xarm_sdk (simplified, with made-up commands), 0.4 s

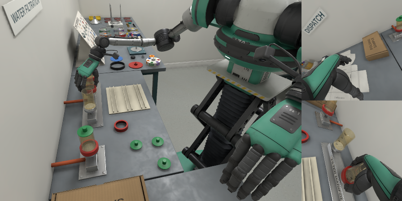R 509 -440 91, 5 -8 -100, 93 36 2, 53, tips 14 12 124, 21 81 126, 3 81 126, -12 76 122, -28 78 109. L 439 270 287, 1 0 -100, -100 0 -1, 96, tips 15 12 123, 21 -106 124, 4 -106 125, -13 -107 122, -28 -104 102. Camera 714 330 585, -48 -64 -60, -82 57 3
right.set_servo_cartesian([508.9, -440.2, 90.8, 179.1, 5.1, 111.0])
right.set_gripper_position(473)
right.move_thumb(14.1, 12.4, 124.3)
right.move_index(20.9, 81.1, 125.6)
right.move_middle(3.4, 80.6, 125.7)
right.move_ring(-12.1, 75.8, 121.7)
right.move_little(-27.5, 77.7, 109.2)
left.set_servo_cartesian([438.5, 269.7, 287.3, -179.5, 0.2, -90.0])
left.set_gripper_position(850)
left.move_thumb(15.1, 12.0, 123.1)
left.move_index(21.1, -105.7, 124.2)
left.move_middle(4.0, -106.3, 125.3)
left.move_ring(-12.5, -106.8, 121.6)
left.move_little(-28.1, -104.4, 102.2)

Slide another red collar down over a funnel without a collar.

right.set_servo_cartesian([513.1, -438.8, 90.2, 178.7, 4.9, 59.2])
right.set_gripper_position(341)
right.move_thumb(16.2, 26.7, 122.7)
right.move_index(20.3, 73.7, 125.2)
right.move_middle(3.8, 76.8, 125.2)
right.move_ring(-12.1, 75.7, 121.7)
right.move_little(-27.3, 78.2, 109.3)
left.set_servo_cartesian([439.6, 269.8, 287.0, -179.5, 0.2, -90.0])
